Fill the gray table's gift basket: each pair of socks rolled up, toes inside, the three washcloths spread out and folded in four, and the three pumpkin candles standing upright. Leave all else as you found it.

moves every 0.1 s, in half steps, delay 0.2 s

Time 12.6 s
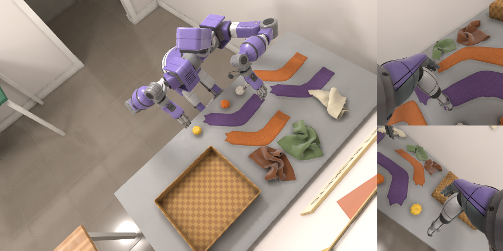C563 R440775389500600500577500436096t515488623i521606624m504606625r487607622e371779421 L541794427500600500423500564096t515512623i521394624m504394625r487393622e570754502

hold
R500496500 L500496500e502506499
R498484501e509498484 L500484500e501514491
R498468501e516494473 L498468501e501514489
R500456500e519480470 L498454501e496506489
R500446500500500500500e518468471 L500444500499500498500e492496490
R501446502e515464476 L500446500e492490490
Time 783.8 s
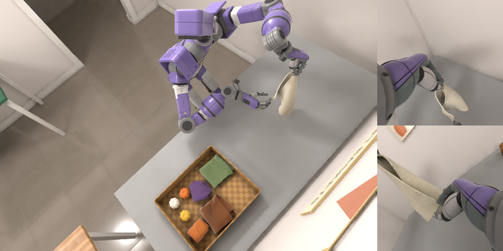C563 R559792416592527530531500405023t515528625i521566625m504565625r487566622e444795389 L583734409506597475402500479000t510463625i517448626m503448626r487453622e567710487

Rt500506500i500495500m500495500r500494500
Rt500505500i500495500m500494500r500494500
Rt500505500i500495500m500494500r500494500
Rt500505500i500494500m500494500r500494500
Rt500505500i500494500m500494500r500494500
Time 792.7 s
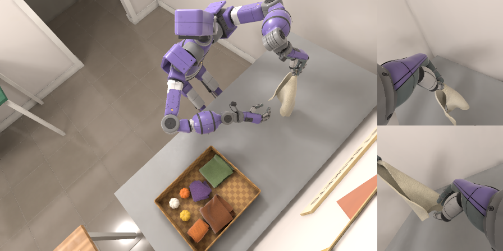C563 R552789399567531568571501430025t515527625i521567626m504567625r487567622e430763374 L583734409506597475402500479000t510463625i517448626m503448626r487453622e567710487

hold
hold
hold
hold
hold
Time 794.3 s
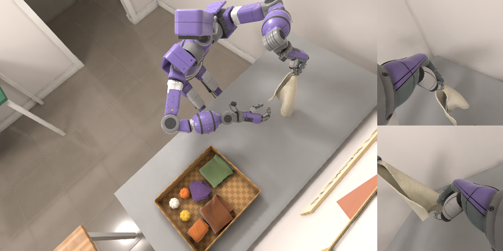C563 R552789399567531568571501430025t515527625i521567626m504567625r487567622e430763374 L583734409506597475402500479000t510463625i517448626m503448626r487453622e567710487

hold
hold
R501502510499506498500t500498500i500501500m500502500r500502500
R502502518501512497500
R503504528503518495500
R506502532503520495500
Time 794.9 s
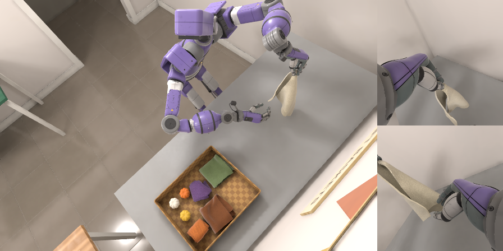C563 R552789400569531566569500428027t515526625i521567626m504568625r487568622e430764374 L583734409505597475402500479000t510463625i517448626m503448626r487453622e567710487

R509504527503516497500
R515504520501508497500
R518508517
R520508516
R520508516
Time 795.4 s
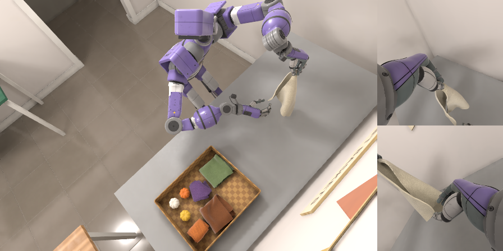C563 R555790406577528557560500420028t515525625i521568626m504569625r487569622e431777379 L583734409505597475402500479000t510463625i517448626m503448626r487453622e567710487

R520506514
R516506511
R511504507
R506502504
hold
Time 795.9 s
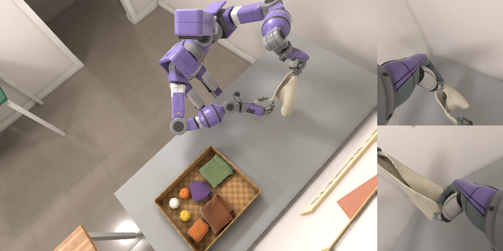C563 R560792409577528558560500420028t515525625i521568626m504569625r487569622e436782380 L583734409506597475402500479000t510463625i517448626m503448626r487453622e567710487

hold
Rt500504500i500495500m500498500r500497500
Rt500506500i500493500m500495500r500495500
Ri500493499r500495500
Rt500505500i500493499m500495500r500495500
Rt500505500i500494500m500495500r500495500
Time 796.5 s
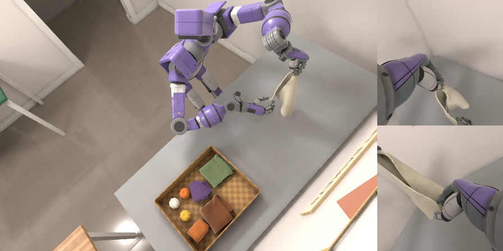C563 R560792410577528558560500420022t515528625i521564626m504567625r487567622e437783380 L583734409506597475402500479000t510463625i517448626m503448626r487453622e567710487

Rt500505500m500495500r500495500
Rt500505500i500495500m500495500r500495500
Rt499505500i500494500m500495500r500495500
Rt499505500i500494500m500495500r500495500
Rt500506500i500493498m500495500r500494500
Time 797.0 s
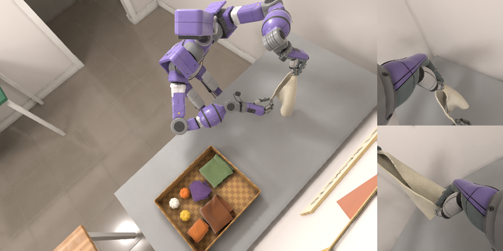C563 R560792410577528558560500420006t516536625i521555626m504559625r487559622e437782380 L583734409506597475402500479000t510463625i517448626m503448626r487453622e567710487

Rt500508499m500495500r500494500
Rt500504498m500494499r500494500
Rt500504498i499498499m500493499r500495500
Rt500506498m500497498
Rt501515496i499494498m500497498
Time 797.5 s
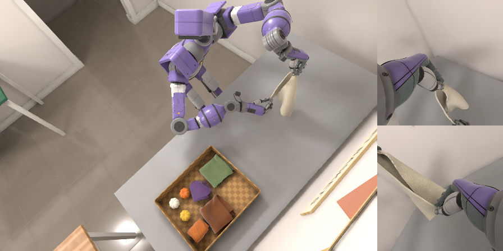C563 R560792410577528558560500420001t515537626i522552626m504554627r487550622e437782380 L583734409506597475402500479000t510463625i517448626m503448626r487453622e567710487

Rt502523493i498489496m500495497
Rt503527489i498485494m500493496
hold
hold
Rt503526490
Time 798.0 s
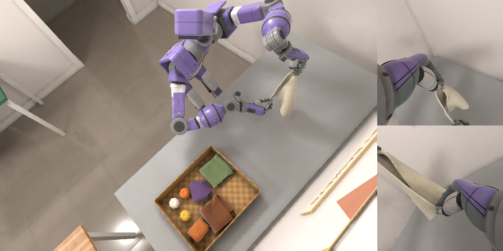C563 R560792410577528558560499420000t514538625i520552626m504553626r487547622e437782380 L583734409506597475402500479000t510463625i517448626m503448626r487453622e567710487

hold
hold
hold
Rm501492496
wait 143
R499496496499500503500 L501500502503500501500
R499492490496498506500 L503502503504498501500e494490500
R498482482491496510500 L506504504509498501500e491488497
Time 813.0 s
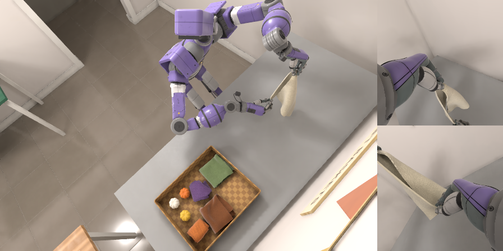C563 R560792410577528558560500420000t515539625i520553626m503553626r487547622e437783380 L583734409505597475402500479000t510463625i517448626m503448626r487453622e567710487

R499474473486494515500 L508506506512498504500
R499468466482492521500 L513506508516496505500
R497464461480492523500e508402468 L516508509518496504500
R497460459479492524500 L514510510520496504500e483494480
R497460459479492524500 L514510510521496506500e479490482
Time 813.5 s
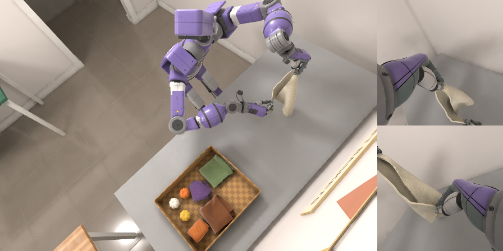C563 R560787404570543557564498423000t514539625i520553626m503553626r487547622e439770375 L586735411503599485403499476000t510463625i517448626m503448626r487453622e565708485

R497460461479490524500 L514508510519494506500e477488482
R497460459479490524500 L516508511518494504500
R497462461479492524500 L516508509518496504500
R499462465479492524500 L516510509518496504500
R499464466480488522500 L513510508518496504500
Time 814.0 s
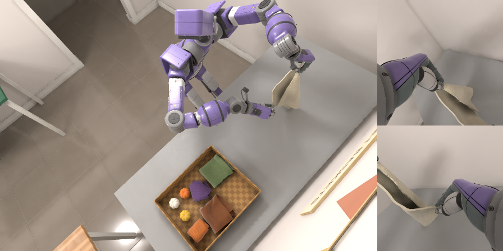C563 R558777393554567551570498428000t514539625i520553626m503553626r487547622e441749370 L589738415499600503404499472000t510463625i517448626m503448626r487453622e560707480

R501466470479486520500 L511510509516496503500
R502466474478484516500 L511512507511496502500
R502468482479480513500 L509512508509496501500
R504472488479478511500 L508512506
R506474492480476509500e522476501 L508512504503498501500
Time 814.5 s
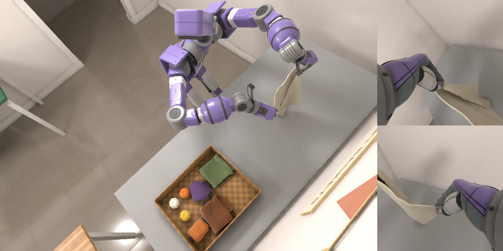C563 R558769384536583542578498437000t514540625i520553626m503553626r487547622e446739370 L592740417494599516405500468000t510463625i517448626m503448626r487453622e557709474

R506474492479476507500e521476506 L508512504503496501500
R506476492479476507500 L506512504503496501500
R506476492479476507500 L506512504
R506472492479476507500 L506510506502498499500
R504474492480476509500 L506512506503496501500
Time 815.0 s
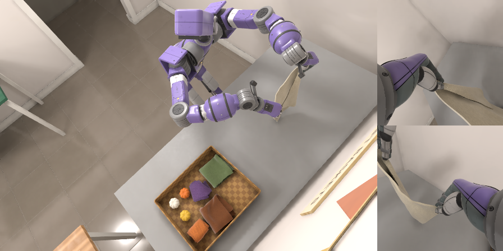C563 R558763382521593532590495456000t515540625i520553626m503554626r487547622e451734371 L594744419493598519406500466000t510463625i517448626m503448626r487453622e557711473

R504476494480476509500 L506512504503496501500
R506474492479476507500 L506512504503496501500
R506476492481476506500 L506512504
R504476494482476508500 L508512504503498501500e497500499
R504476494480476509500 L508512504503498501500
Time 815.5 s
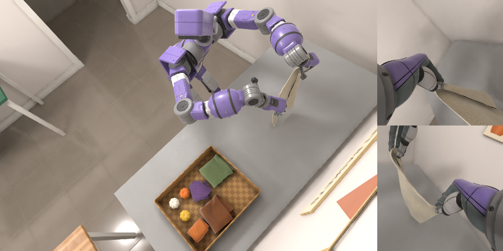C563 R559756379509598517597495478000t514541625i520553626m503554626r487547622e458729372 L596747420492598520407500463000t510463625i517448626m503448626r487453622e558713473

R504476494481478506500 L506510504503496501500
R503482495485482505500i499483493 L504510505
R503488495489488504500 L503506503502498499500
R501492496492492503500 L503502501
hold
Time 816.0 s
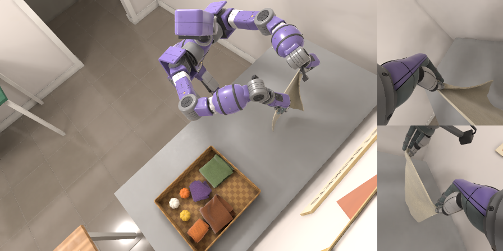C563 R560751377501600503600499497000t515541625i521554627m503554627r487547622e464726374 L597749421490597522408500461000t511463625i517448626m503448626r487453622e558714473

R499498498498498501500
hold
hold
hold
hold
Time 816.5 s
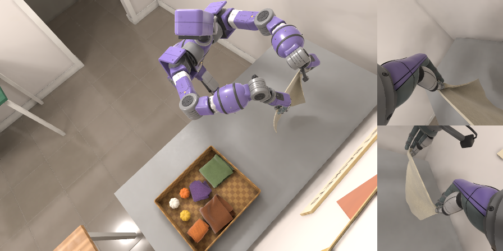C563 R560750377500600500600500500000t514541625i520554627m503554627r487547622e465725375 L597750421491597522408500461000t511463625i517448626m503448626r487453622e558714472

hold
hold
hold
hold
hold
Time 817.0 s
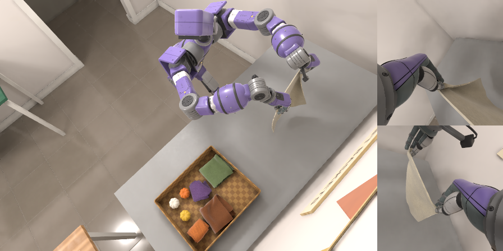C563 R560750377500600500600500500000t514541625i520554627m503554627r487547622e465725375 L597750421491597522408500461000t511463625i517448626m503448626r487453622e558714472

hold
hold
hold
hold
hold
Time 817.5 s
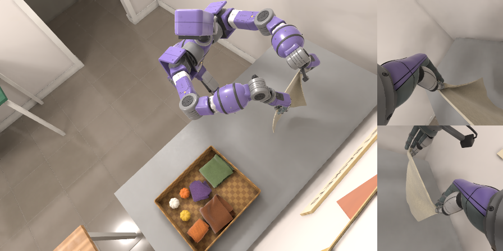C563 R560750377500600500600500500000t514541625i520554627m503554627r487547622e465725375 L597750421491597522408500461000t511463625i517448626m503448626r487453622e558714472

hold
hold
hold
hold
hold
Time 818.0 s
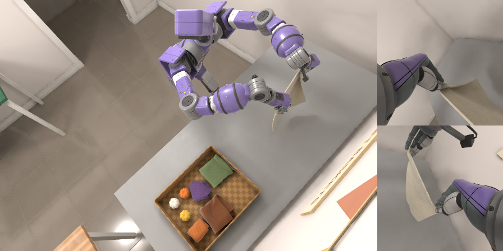C563 R560750377500600500600500500000t514541625i520554627m503554627r487547622e465725375 L597750421491597522408500461000t511463625i517448626m503448626r487453622e558714472

hold
hold
hold
hold
hold
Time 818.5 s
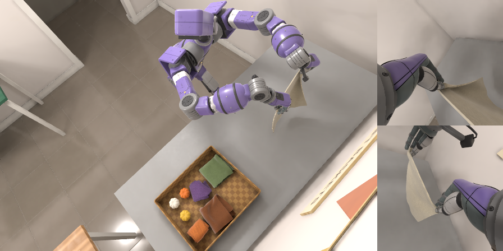C563 R560750377500600500600500500000t514541625i520554627m503554627r487547622e465725375 L597750421491597522408500461000t511463625i517448626m503448626r487453622e558714472

hold
hold
hold
hold
hold
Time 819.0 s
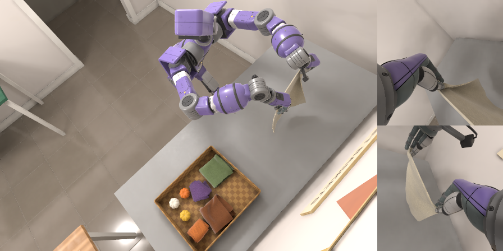C563 R560750377500600500600500500000t514541625i520554627m503554627r487547622e465725375 L597750421491597522408500461000t511463625i517448626m503448626r487453622e558714472

hold
hold
hold
hold
hold
